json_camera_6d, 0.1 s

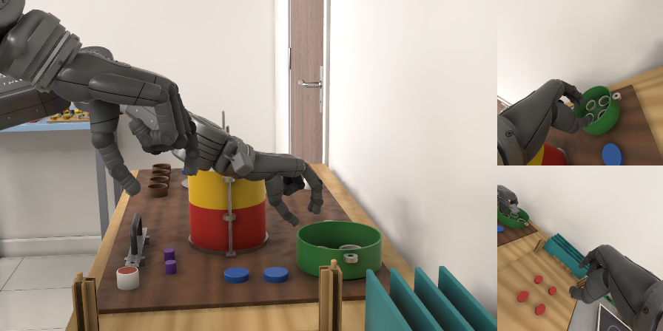R -87 7 634, 27 92 29, 93 -32 18, 28, tips 15 17 124, 15 77 126, 7 44 74, -10 40 66, -22 39 59. L 92 79 1082, 39 84 38, -83 50 -26, 26, tips 15 -27 125, 23 -67 125, 7 -68 126, -10 -40 66, -22 -39 59. Base. Camera 456, -2 -97 -24
{"right": {"position": [-0.087, 0.007, 0.634], "rotation": [-0.256, -0.224, 0.940, 0.929, -0.325, 0.176], "gripper": 0.028, "thumb": [0.015, 0.017, 0.124], "index": [0.015, 0.077, 0.126], "middle": [0.007, 0.044, 0.074], "ring": [-0.010, 0.040, 0.066], "little": [-0.022, 0.039, 0.059]}, "left": {"position": [0.092, 0.079, 1.082], "rotation": [0.410, 0.210, -0.887, -0.825, 0.499, -0.263], "gripper": 0.026, "thumb": [0.015, -0.027, 0.125], "index": [0.023, -0.067, 0.125], "middle": [0.007, -0.068, 0.126], "ring": [-0.010, -0.040, 0.066], "little": [-0.022, -0.039, 0.059]}, "base": [0.000, 0.000, 0.000]}

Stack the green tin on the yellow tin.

{"right": {"position": [-0.087, 0.007, 0.634], "rotation": [-0.256, -0.223, 0.941, 0.929, -0.325, 0.176], "gripper": 0.028, "thumb": [0.015, 0.017, 0.124], "index": [0.015, 0.077, 0.126], "middle": [0.007, 0.044, 0.074], "ring": [-0.010, 0.040, 0.066], "little": [-0.021, 0.039, 0.059]}, "left": {"position": [0.092, 0.097, 1.087], "rotation": [0.420, 0.210, -0.883, -0.822, 0.500, -0.272], "gripper": 0.026, "thumb": [0.015, -0.027, 0.124], "index": [0.023, -0.067, 0.125], "middle": [0.007, -0.068, 0.126], "ring": [-0.010, -0.040, 0.066], "little": [-0.021, -0.039, 0.059]}, "base": [0.000, 0.000, 0.000]}
